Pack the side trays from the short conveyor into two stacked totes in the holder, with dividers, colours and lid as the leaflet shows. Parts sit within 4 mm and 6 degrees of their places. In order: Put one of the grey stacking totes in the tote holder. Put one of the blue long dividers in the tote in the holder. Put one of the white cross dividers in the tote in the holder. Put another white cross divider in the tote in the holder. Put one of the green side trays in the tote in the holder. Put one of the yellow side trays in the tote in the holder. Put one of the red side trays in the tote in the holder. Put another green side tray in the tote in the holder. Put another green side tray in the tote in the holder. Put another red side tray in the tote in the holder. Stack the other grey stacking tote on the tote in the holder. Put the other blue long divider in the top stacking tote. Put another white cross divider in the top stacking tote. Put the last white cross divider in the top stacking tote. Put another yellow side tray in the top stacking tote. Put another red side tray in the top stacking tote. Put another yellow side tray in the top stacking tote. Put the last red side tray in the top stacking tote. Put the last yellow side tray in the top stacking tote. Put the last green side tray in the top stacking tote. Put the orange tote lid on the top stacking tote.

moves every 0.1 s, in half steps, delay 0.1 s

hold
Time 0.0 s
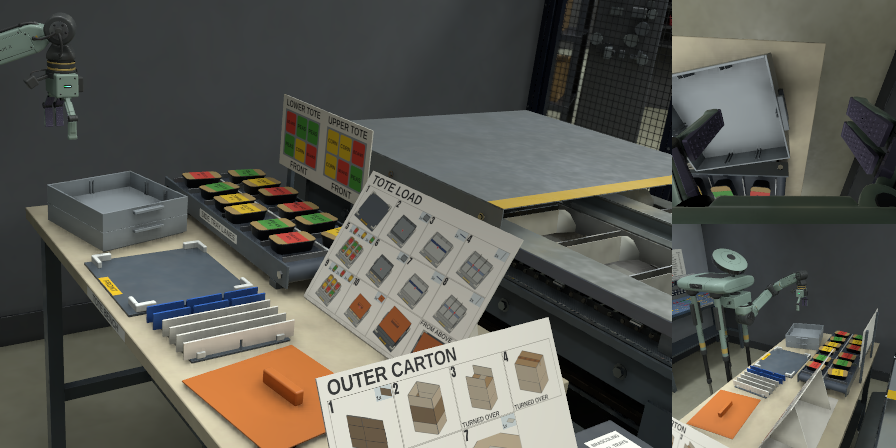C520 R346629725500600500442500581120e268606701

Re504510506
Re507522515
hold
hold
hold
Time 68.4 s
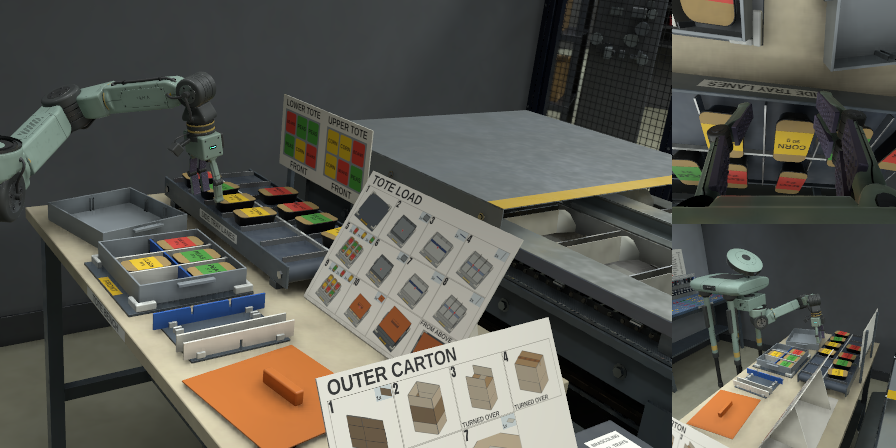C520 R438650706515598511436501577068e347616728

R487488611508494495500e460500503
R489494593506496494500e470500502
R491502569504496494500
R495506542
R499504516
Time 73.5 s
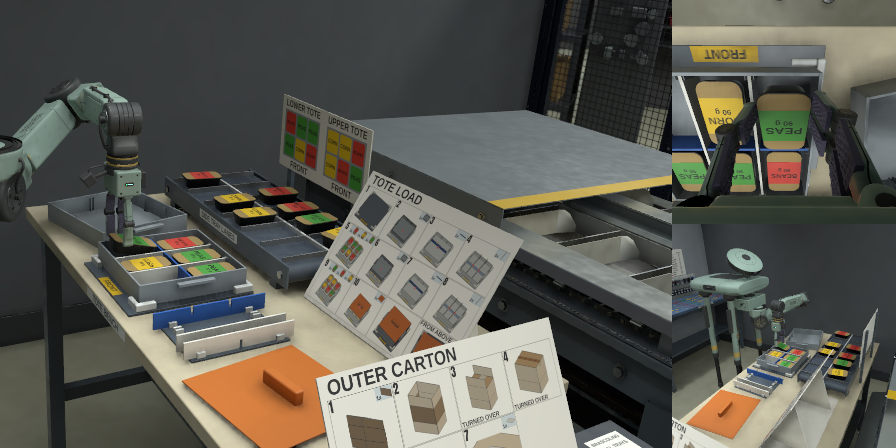C520 R400660650500600500445500584058e351610726

R502510500
hold
hold
hold
R500500500500500502510
hold
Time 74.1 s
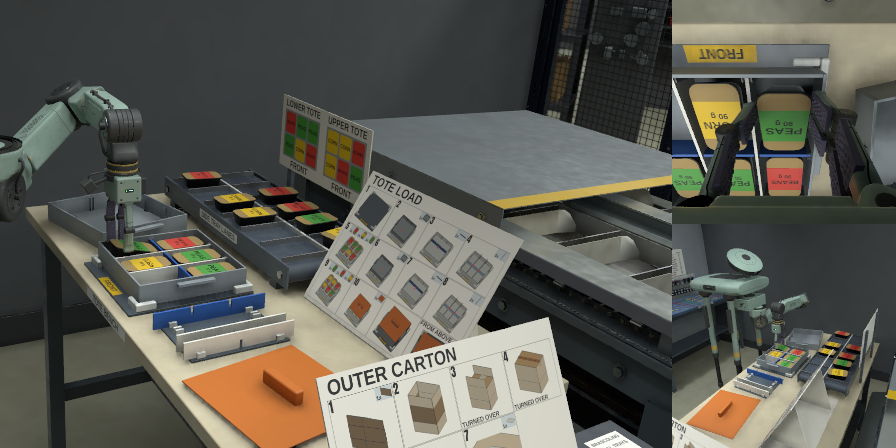C520 R400664650500600500446500584058e352612726

R500500500500500500500
hold
R504492504
R513478511
R536470525502500498500
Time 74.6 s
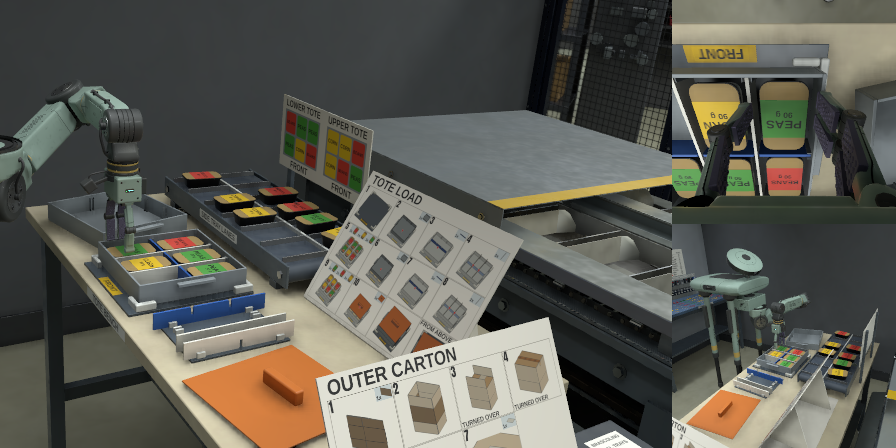C520 R400663651500600500446500584068e352612726

R565474545502500494500
R584480559505500492500
R591484565505500492500e512500497
R593486565507500492500
R595486568507502490500
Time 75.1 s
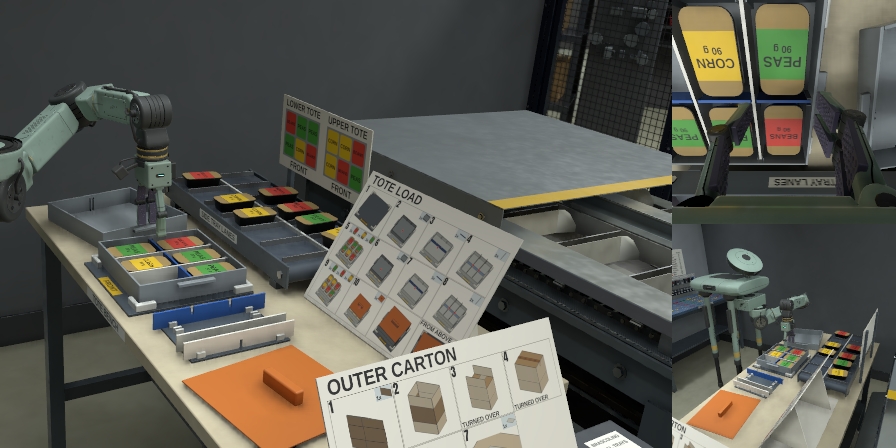C520 R417657662504600502446500584068e354612726

R595486568507502490500
R593486567507500492500e529500492
R593486565507500490500e531494488
R595486568507500490500e535500489
R593486567505502490500e537500487
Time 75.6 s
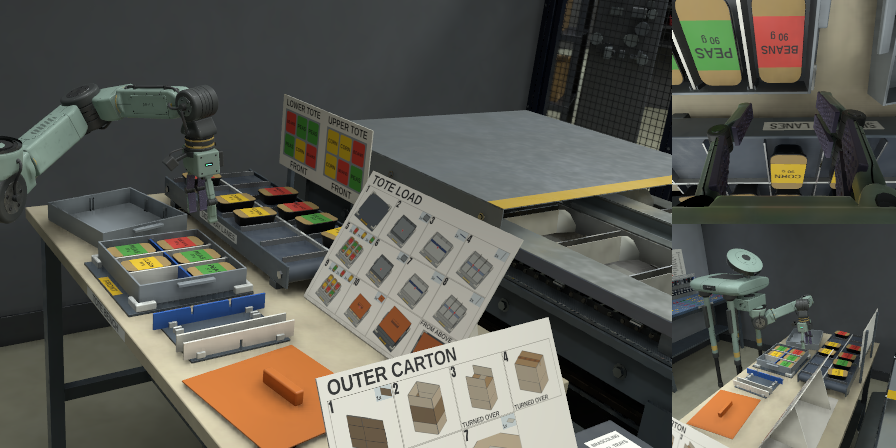C520 R439654678509599506446500584068e362612724

R595486568505502490500e541498483
R595486566507500490500e544500481
R595486566507500490500e550502478
R595486568507500490500e552502474
R595488568507500490500e554502470
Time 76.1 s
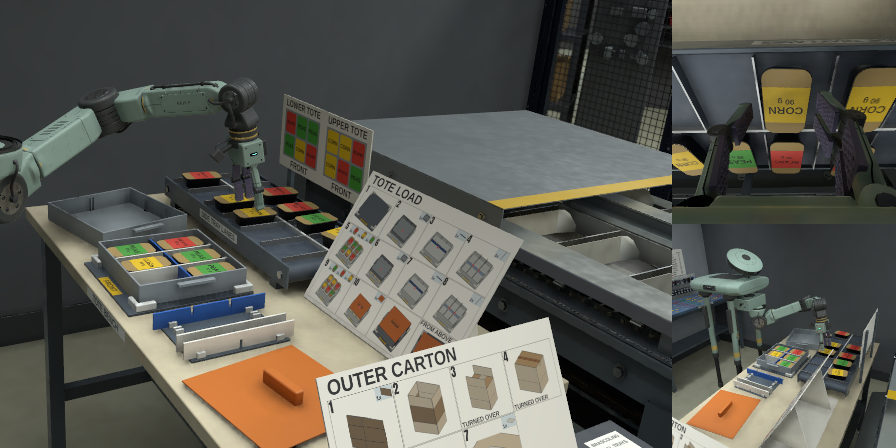C520 R466649696516598510447500585068e373613719

R582492557507502490500e546504474
R561502541505502492500e534506481
R536506525
R515506511
hold
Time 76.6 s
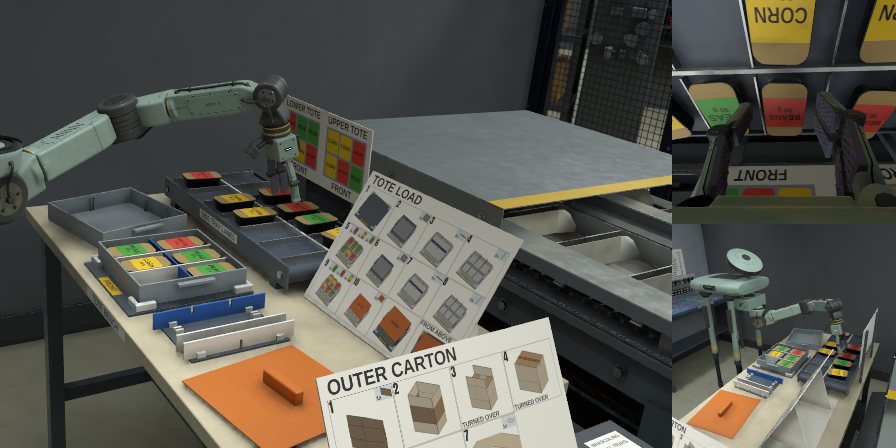C520 R484648709521597513448500585068e385614713

hold
hold
R500514500
R500528500
R500536500
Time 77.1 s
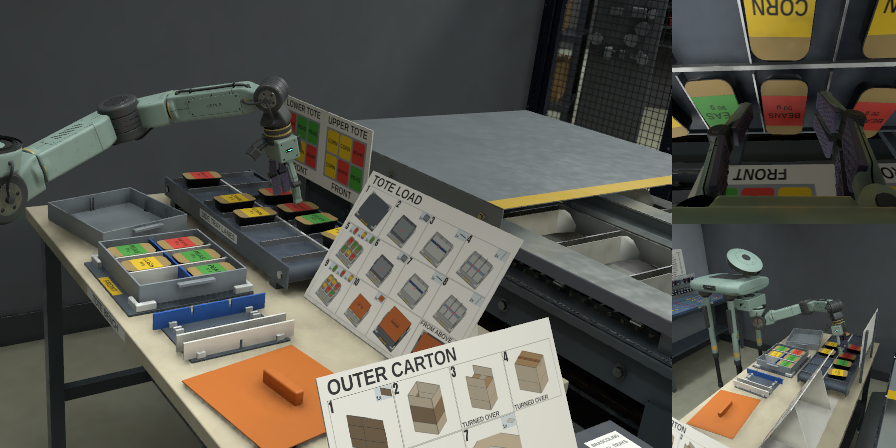C520 R484650709522597514448500585068e384615713

R500532500500500498497
R500520500
hold
R500502500
R500500500500500502489
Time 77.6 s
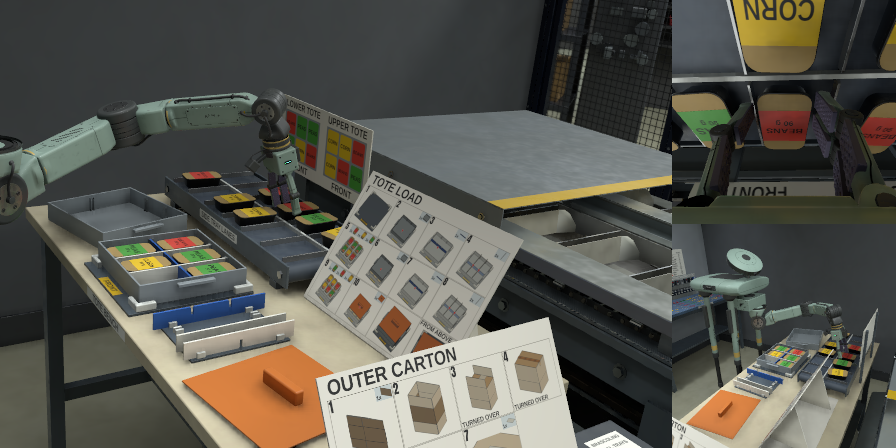C520 R485656709523596514448500585065e383618715

hold
hold
hold
R500498500
R500480500
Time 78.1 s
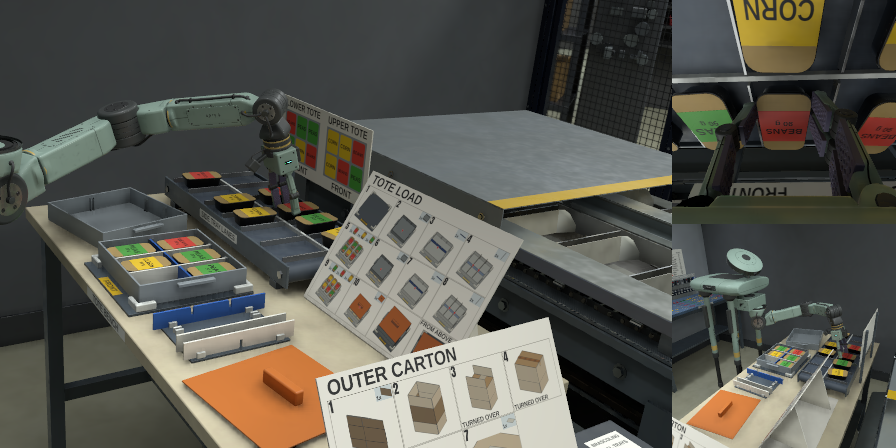C520 R485656709522596514448500585058e384618715

R496458494
R480442468e490464493
R461442441498500504500e484460495
R446464420498498506500e478472502
R439488409495498508500e479484506
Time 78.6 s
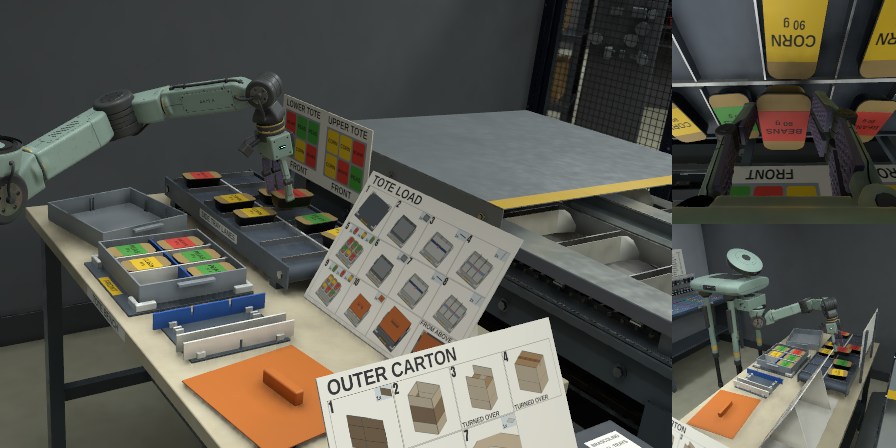C520 R479645701521597513448500585058e382612713

R435502403495500508500e483490507
R434504401493500510500e486492505
R433508402493500510500e492492501
R433508402493498510500e496494500
R434508401495498508500e500492496
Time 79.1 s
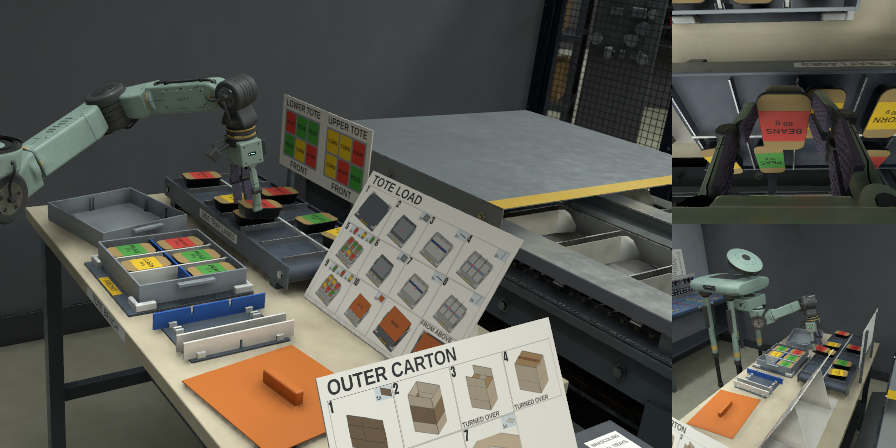C520 R462645676515598510447500585058e378609715

R436506399495500508500e505490492
R436506401493500508500e509488489
R435506403493500508500e513490487
R435506403493500508500e517488483
R434508401495500510500e522486478
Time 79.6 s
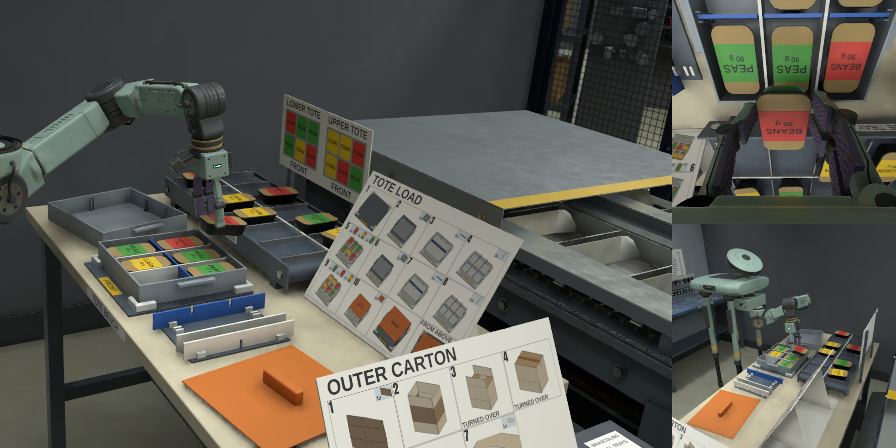C520 R445647651509599506446500584058e379606713

R436508401495498510500e526486474
R436506401493498508500e532492472
R436506401493500508500e548514472
R439510407495500508500e551514468
R452514426496500506500e538508471
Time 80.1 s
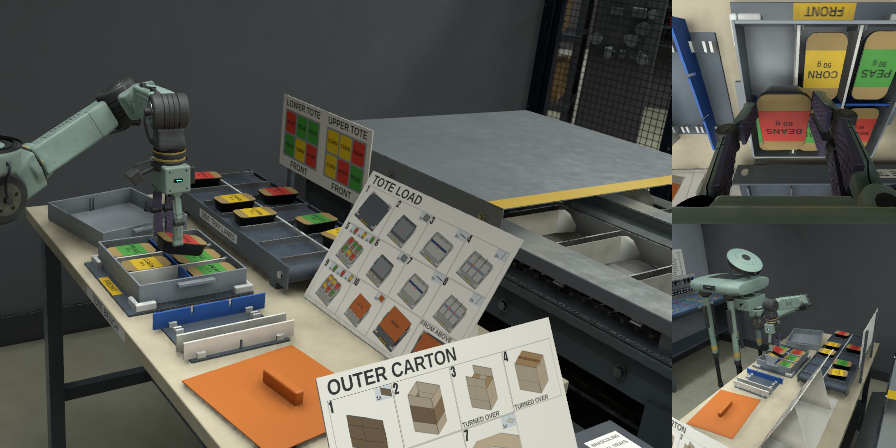C520 R428649626503600502446500584058e387604706

R468516449496500504500
R484510475
R495504492
hold
hold
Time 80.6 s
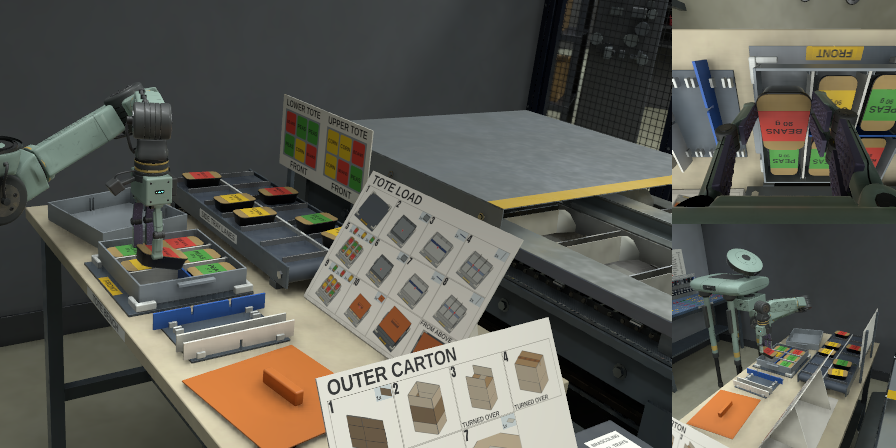C520 R422652617500600500445500584058e392605701

R500514500500500502500
R500530500
R500546500
R500552500
R502544500
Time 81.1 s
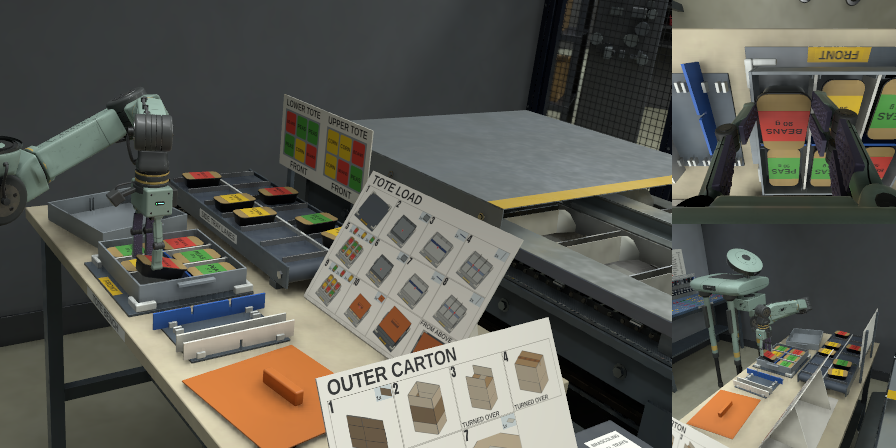C520 R422659617499600500445500584058e393607702

R502528500
hold
R500502502
hold
hold
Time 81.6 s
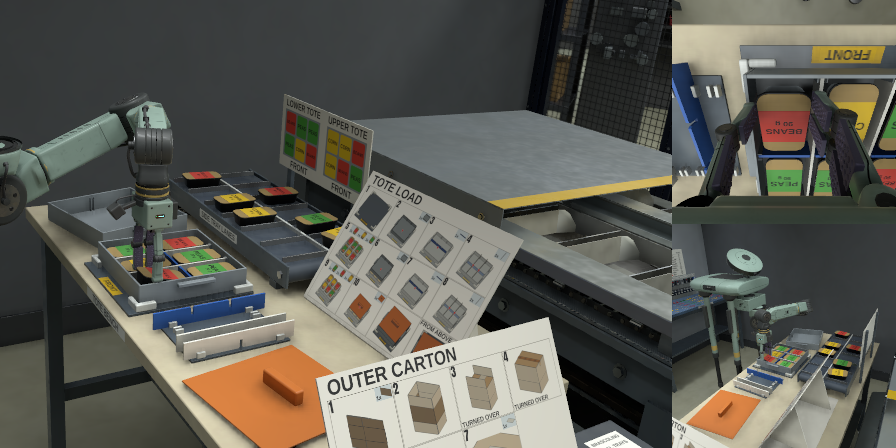C520 R422664617499600500445500584058e394611703

R500502500500500500510
hold
hold
hold
R500496500
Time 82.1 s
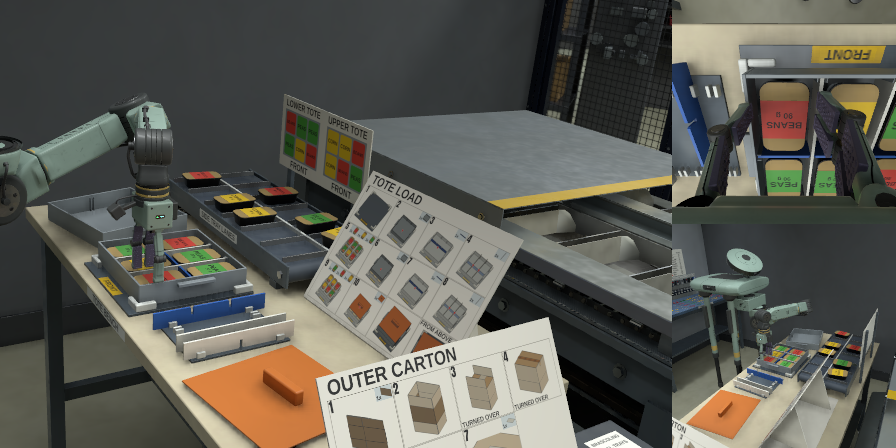C520 R422664617499600500445500584068e394611703

R500484506500502500500
R499470516500506500460
R493458540500514500460e468492526
R491452563500524500460
R488450579500532500464
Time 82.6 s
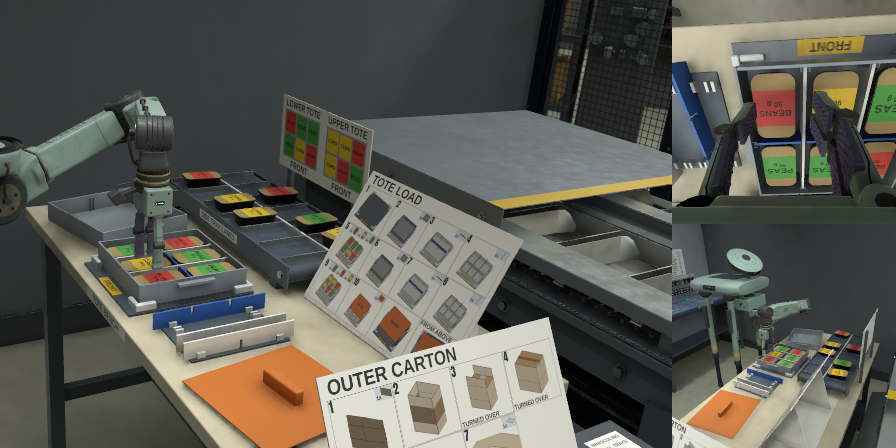C520 R421659621499600500450500586060e391610705

R488458579500532500500
R491474563502524500500
R495490544502516500500e464500523
R496498522502510500500e475490512
hold
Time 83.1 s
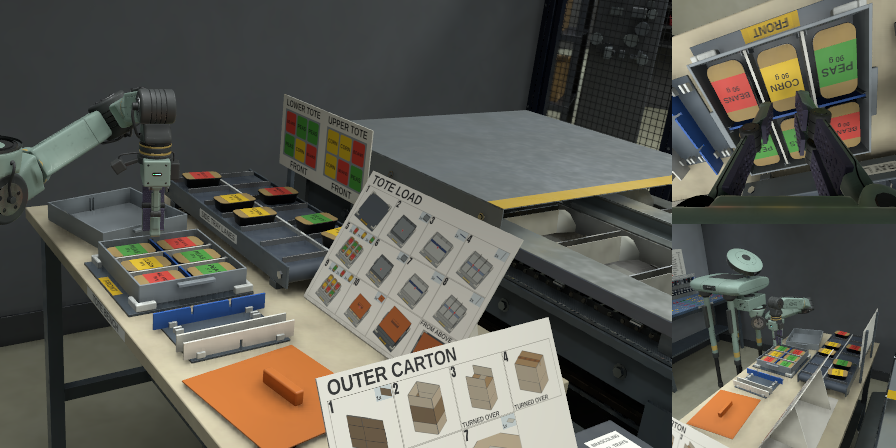C520 R419650639500600500472500596024e379613716

R500500500
hold
R500500504
R497500518500506500500
R493502538500512500500e462500521
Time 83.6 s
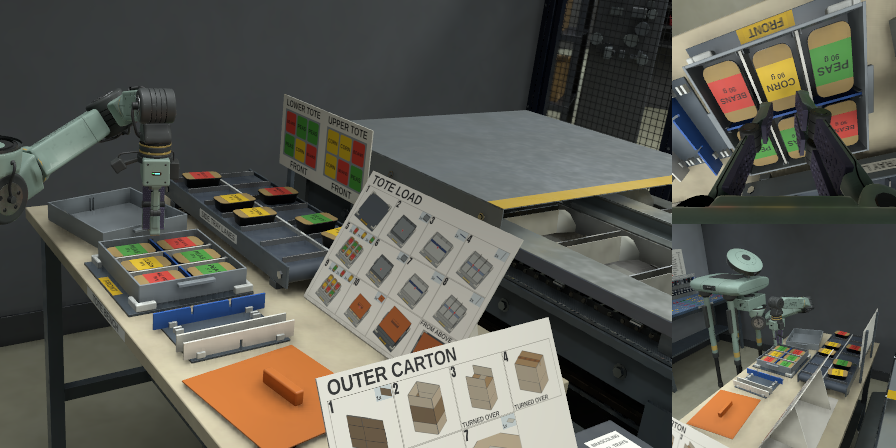C520 R419650640500600500473500596024e378612716

R487504563500520500500e431496533
R483502587500526500500e407492537
R482502599500530500500e397498536
R480504605500532500500e395500530
R480504605500534500500e398500522
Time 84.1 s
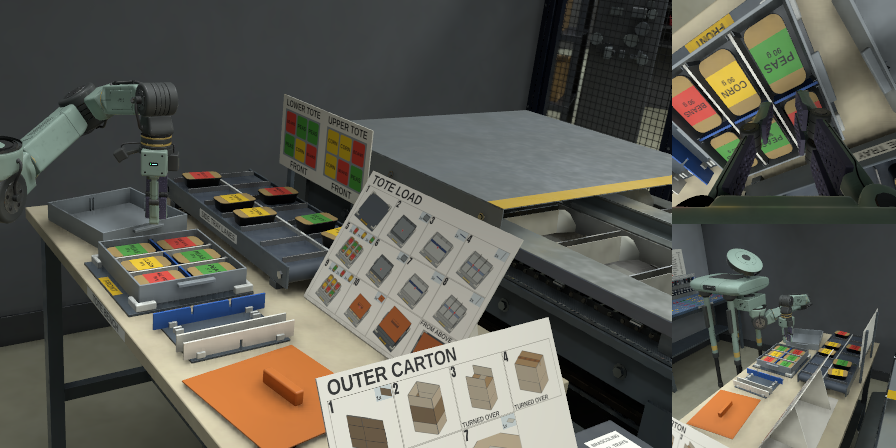C520 R415650660500600500494500600024e360612724

R480504603500534500500e408508517
R480504605502534500500e413508511
R480504601502532500500e418496502
R480504605502532500500e422496498
R480504605502534500500e430500497
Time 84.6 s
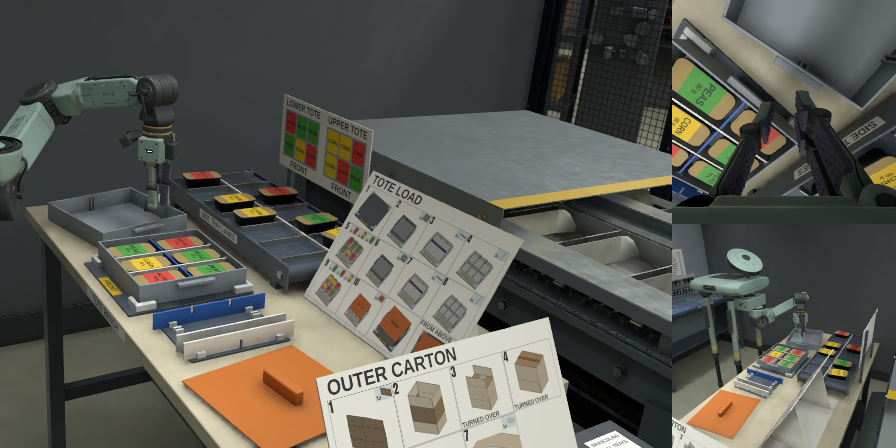C520 R410651687500600499524501597024e335614729

R480506605502534500500e440502495
R480504601502532500500e446496492
R480504601502532500500e455494490
R482504603502534500500e464500493
R482506603502534500500e469494492
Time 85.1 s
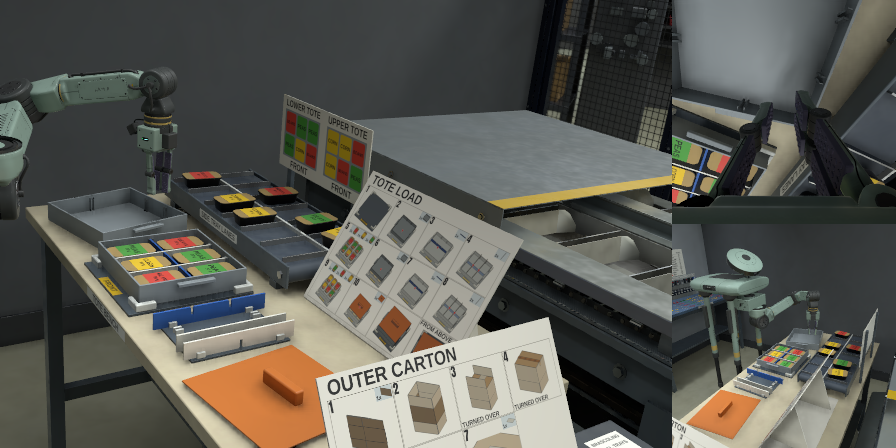C520 R405653714500600500551500586024e319614727

R483508595500530500500e476498494
R486510571502522500500e486508499
R490514547502516500500e494516504
R496510524e498508502
hold
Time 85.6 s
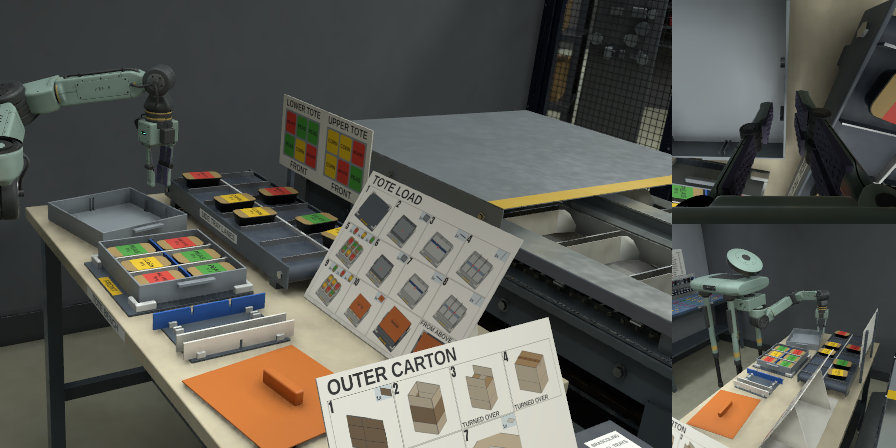C520 R401655733500600499569501573024e314616727

hold
hold
hold
R500514500
R500528500
R500544500
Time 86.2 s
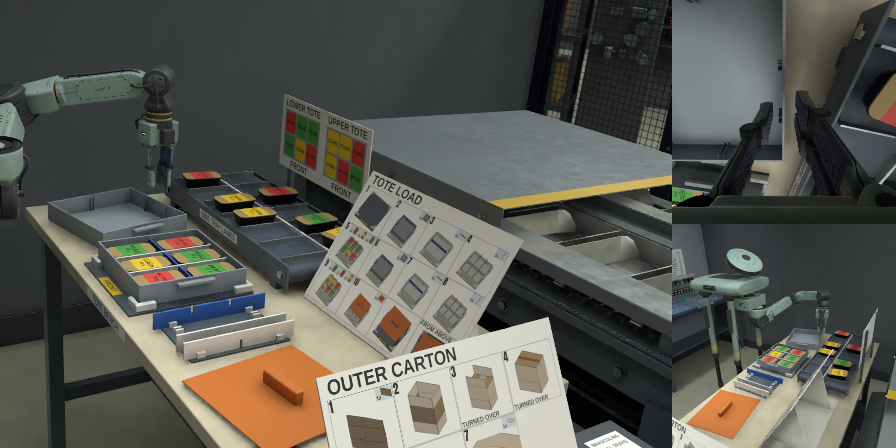C520 R402656733500600500569500573024e314616727

R502550498
R502554498e496526506
R500556498e492522503
R500546500
R498536500
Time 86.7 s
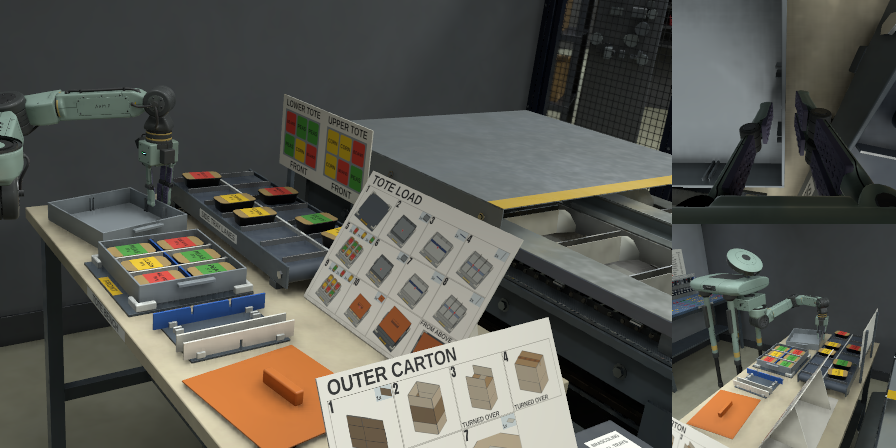C520 R402669733500600500569500573024e313623728

R500520500
hold
hold
R500500502500500500476
hold
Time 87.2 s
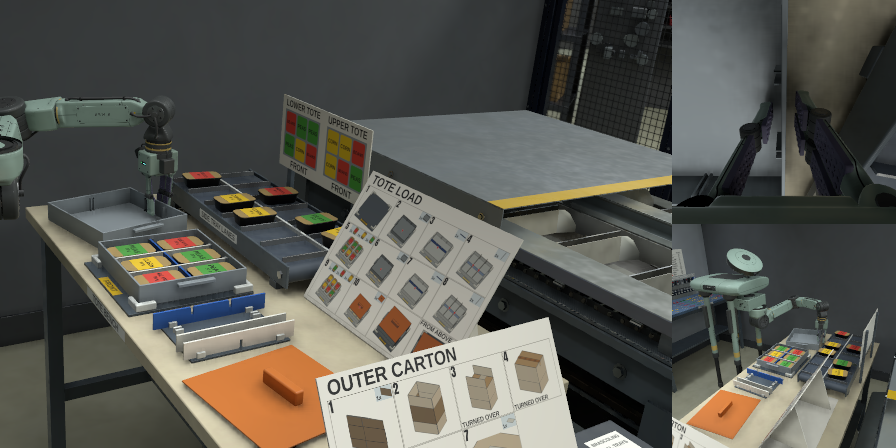C520 R402674733500600500569500573024e312625729

hold
hold
hold
hold
hold
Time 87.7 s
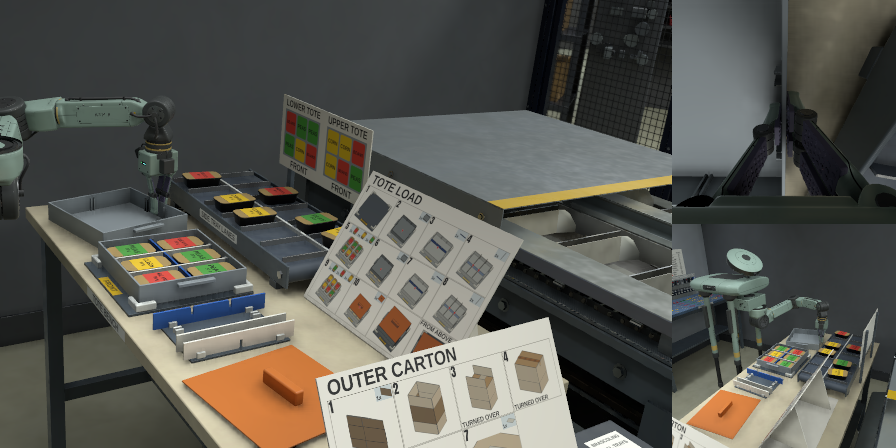C520 R402674733500600500569500573004e312625729

hold
R500496500
R500480500
R500456498
R507428487500502500500e514462495
R516410473e527448494
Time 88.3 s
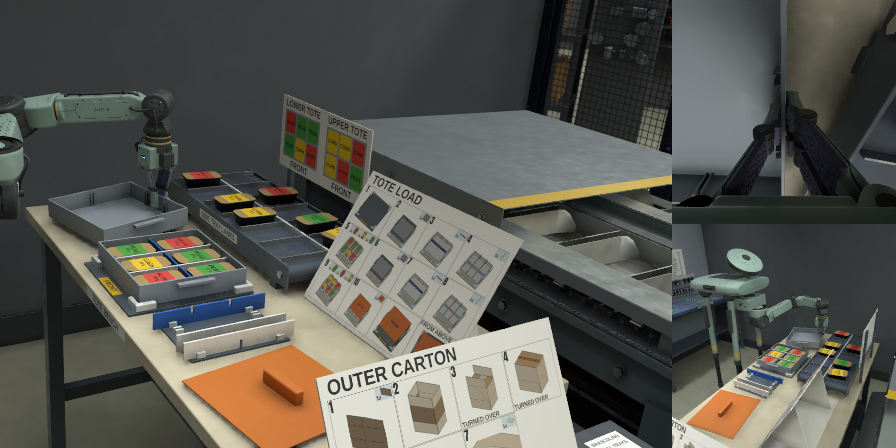C520 R402668733501600501569499573004e312624728

R534412451496504502500e546448496
R548434430496506504500e560458499
R557460416496508504500e568466499
R561474411496510502500e574472500
R563486407496510502500e578482500
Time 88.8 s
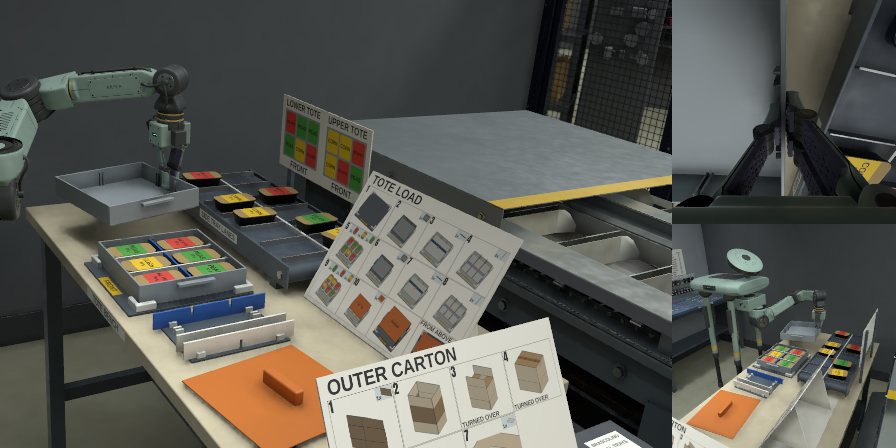C520 R413651717500600499572501569004e324612727

R563496409496510504500e581482496
R561504409496508504500e583486492
R561504409494508504500e585490491
R563506407494510502500e591492485
R565506407494510502500e594492479
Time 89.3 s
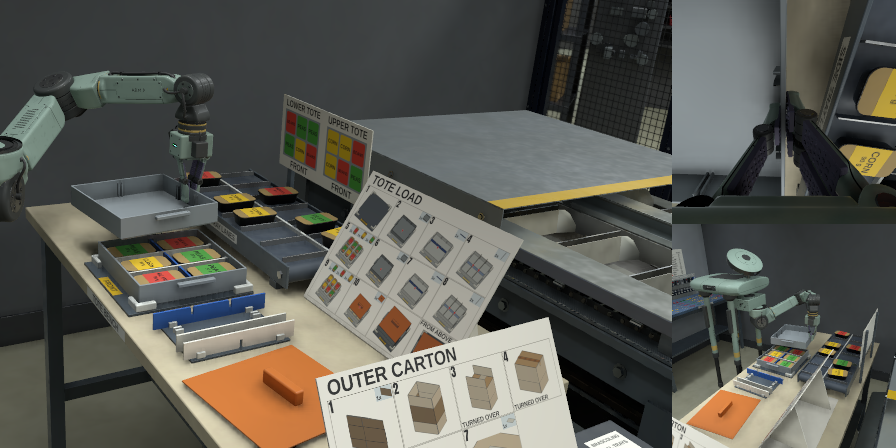C520 R429651692498600497577503564004e344607726

R563508407496508504500e592496475
R561508407496508504500e595498469
R561508409496510502500e591500465
R559510412496510502500e587502463
R547512432496506502500e569504467
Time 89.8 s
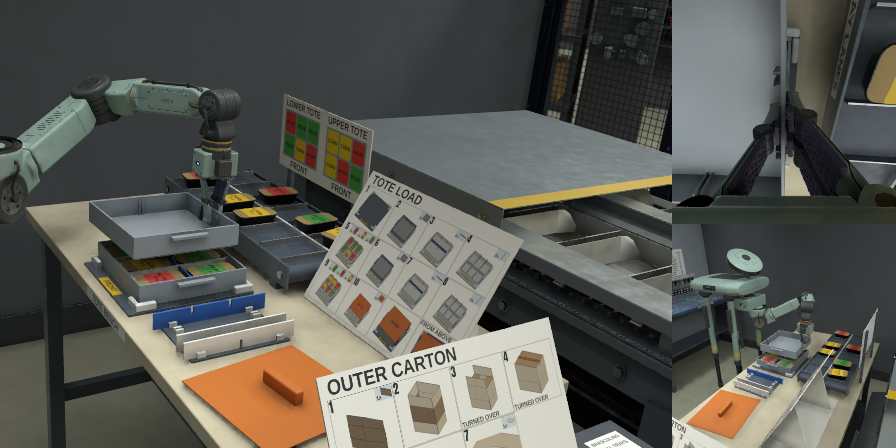C520 R445654668497600495582505557004e368606718

R530514454496504502500e544508479
R514508479e521508492
R504502494e506504498
R500498500
R498498500498500504500
hold
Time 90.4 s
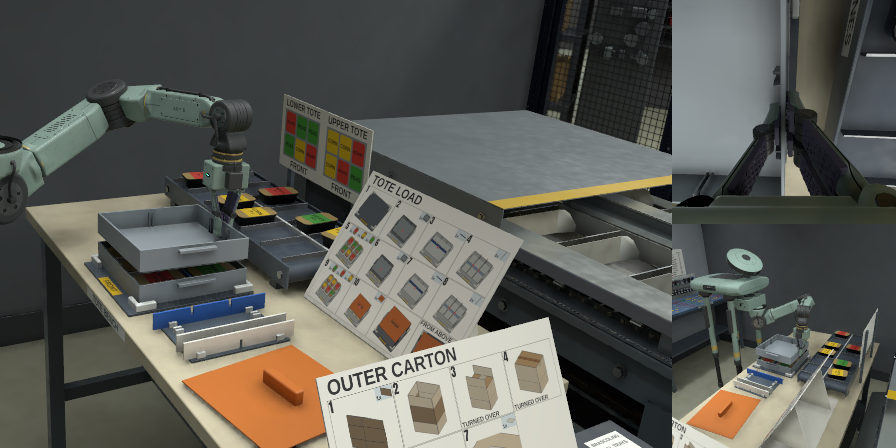C520 R451657660497600494583506555004e378607713

R500498500498500504500
R500504502
R498510502
R498512500
R498512500
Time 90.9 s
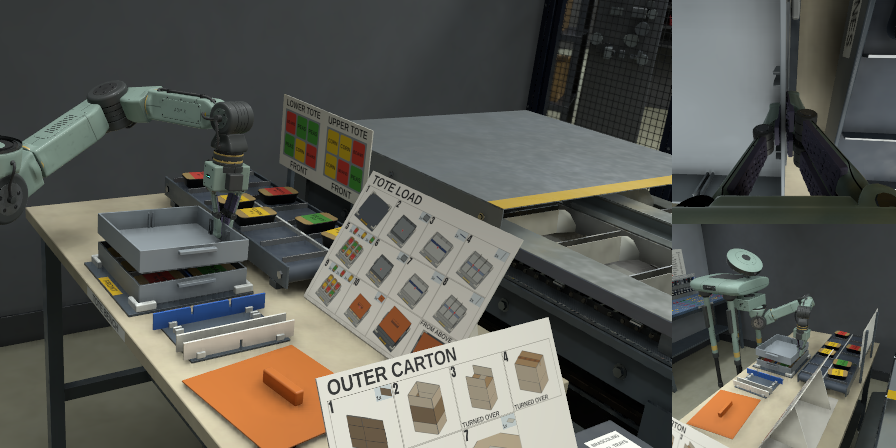C520 R451658660496600494583507555004e379608714

R498510502500500504500
R496506506
R498504504502500506500
R500504502
R502502502502500502500
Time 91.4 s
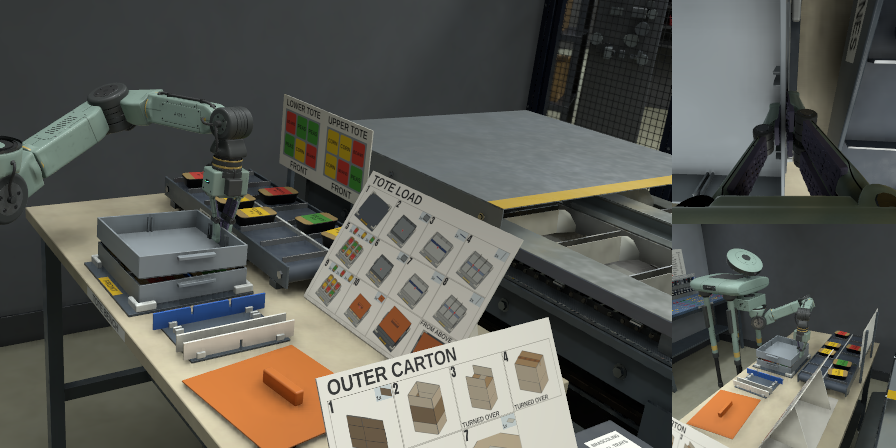C520 R450661660495600495583507555004e379609714

R504498502502500498500
R504498500502500496500
R500498498502500498500e500506504
R498498498502500498500e502516506
Re504520506
